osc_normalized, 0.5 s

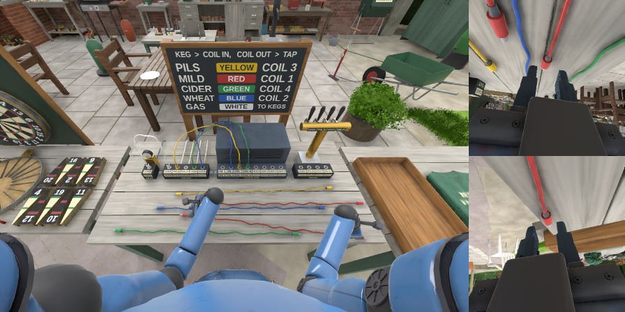R 323 -565 56, -10 -59 -80, 99 -17 0, 29. L 423 214 57, 1 60 -80, -100 2 0, 29. Base. Head 0 50. Camera 107 0 877, 64 0 -77, 0 -100 0

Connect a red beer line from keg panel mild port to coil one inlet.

[-0.030, -0.177, -0.192, 0.000, 0.000, 0.000, 0.38, 0.008, 0.176, -0.200, -0.004, 0.002, -0.051, 0.38, 0.000, 0.000, 0.000, 0.000, 0.000]
